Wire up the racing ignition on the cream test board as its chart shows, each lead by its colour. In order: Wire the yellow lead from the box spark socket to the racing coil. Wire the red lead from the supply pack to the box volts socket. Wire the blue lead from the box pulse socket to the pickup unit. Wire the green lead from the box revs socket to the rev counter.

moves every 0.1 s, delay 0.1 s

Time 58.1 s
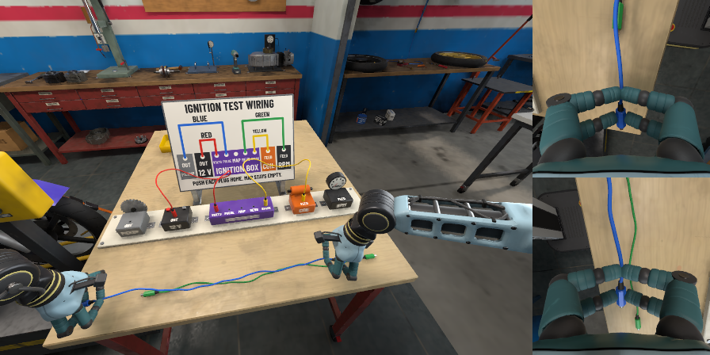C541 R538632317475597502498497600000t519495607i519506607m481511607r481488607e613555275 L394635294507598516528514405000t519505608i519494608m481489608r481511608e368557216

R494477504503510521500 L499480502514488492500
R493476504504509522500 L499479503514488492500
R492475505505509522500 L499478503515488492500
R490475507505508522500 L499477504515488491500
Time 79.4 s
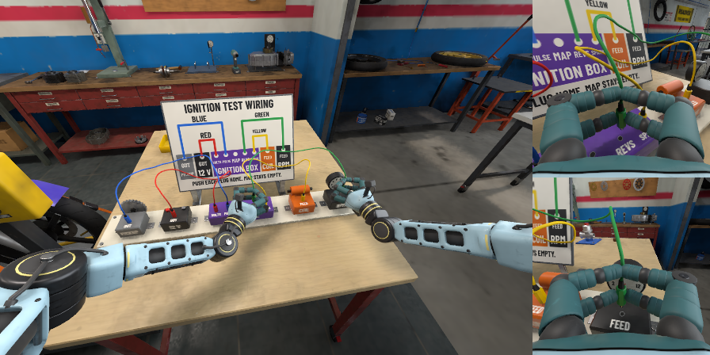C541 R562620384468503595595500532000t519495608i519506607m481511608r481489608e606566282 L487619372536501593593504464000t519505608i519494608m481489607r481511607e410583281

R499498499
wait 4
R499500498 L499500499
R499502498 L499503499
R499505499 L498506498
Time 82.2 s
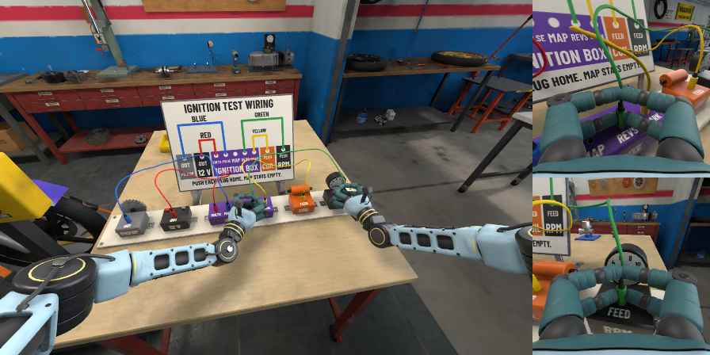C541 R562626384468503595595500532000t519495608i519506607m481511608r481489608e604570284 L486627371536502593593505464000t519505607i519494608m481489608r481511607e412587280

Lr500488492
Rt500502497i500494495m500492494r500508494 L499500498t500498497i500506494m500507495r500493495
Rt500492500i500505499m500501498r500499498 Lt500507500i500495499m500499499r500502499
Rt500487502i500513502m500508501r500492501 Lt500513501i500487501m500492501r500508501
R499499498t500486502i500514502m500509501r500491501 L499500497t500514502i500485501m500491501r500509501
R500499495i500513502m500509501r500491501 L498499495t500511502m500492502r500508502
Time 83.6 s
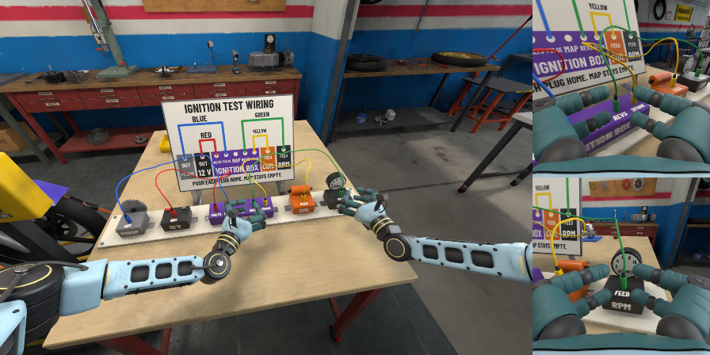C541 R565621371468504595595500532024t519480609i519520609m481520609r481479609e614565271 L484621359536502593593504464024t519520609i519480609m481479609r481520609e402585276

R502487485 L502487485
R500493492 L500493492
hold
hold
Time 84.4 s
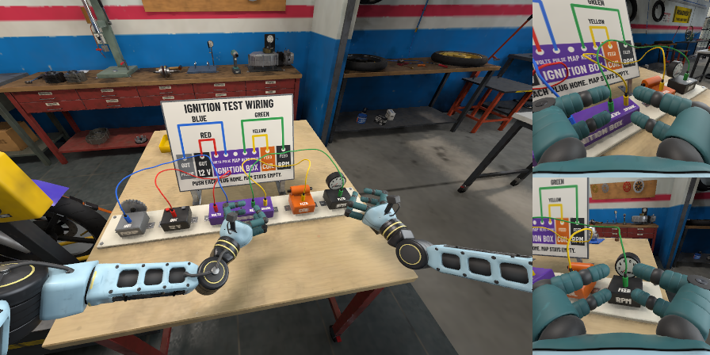C541 R566614363468503595595500532027t519478610i519521610m481521610r481478610e617562263 L485615351536502593593505464027t519522610i519479610m481478610r481521610e399582276

R502483479 L503483479
R502483479 L503483479
R502484480 L503484480
R502486483 L502486483
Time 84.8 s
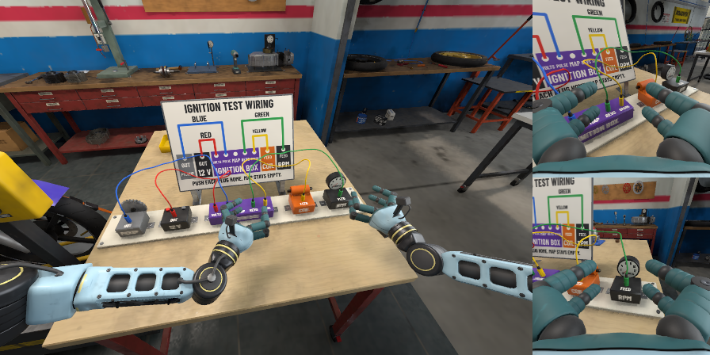C541 R568609357468503595595500532059t519462620i519537620m481537620r481462620e619560255 L486609344536502593593505464059t519537620i519463620m481462620r481537620e397581275

R502488486 L501489486
R500492491 L501493491
hold
hold
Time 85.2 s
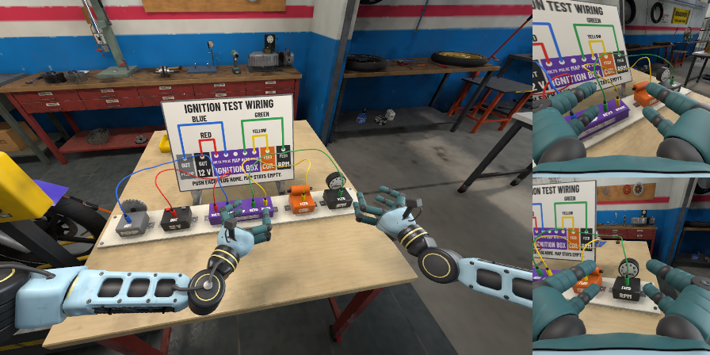C541 R568605352468503595595500532060t519462620i519538620m481538620r481462620e621558248 L487605339536502593593505464059t519538620i519462620m481462620r481538620e395580274

hold
hold
hold
hold
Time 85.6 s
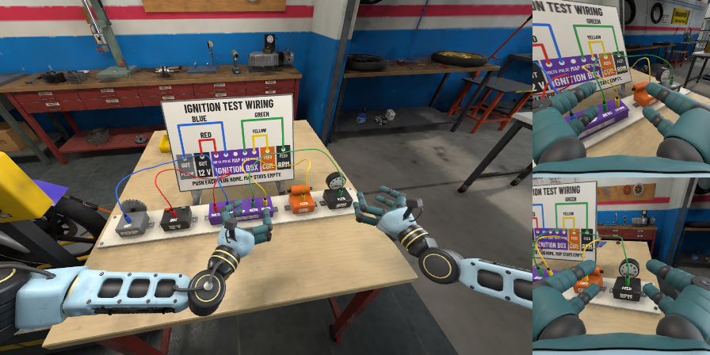C541 R568604352468503595595500532060t519462620i519538620m481538620r481462620e621558248 L487605339536502593593505464059t519538620i519462620m481462620r481538620e395580274

hold
hold
hold
hold
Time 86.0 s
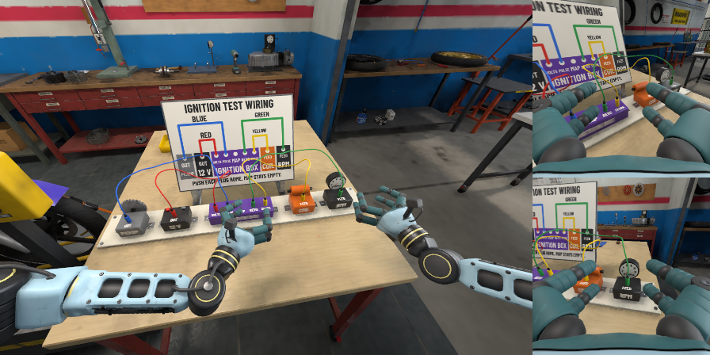C541 R568604352468503595595500532060t519462620i519538620m481538620r481462620e621558248 L487605339536502593593505464059t519538620i519462620m481462620r481538620e395580274

hold
hold
hold
hold
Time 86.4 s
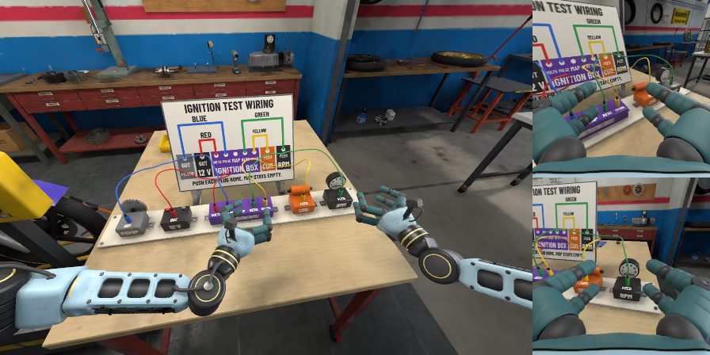C541 R568604352468503595595500532060t519462620i519538620m481538620r481462620e621558248 L487605339536502593593505464059t519538620i519462620m481462620r481538620e395580274

done
